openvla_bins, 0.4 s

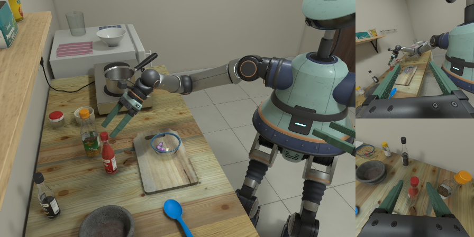R -240 37 991, -63 77 1, -56 -47 68, 63. L 382 28 726, -61 -40 68, 78 -19 59, 80. Camera 808, -1 -81 -59

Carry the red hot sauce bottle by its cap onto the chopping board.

113 148 128 129 136 133 78 128 128 128 128 128 128 255
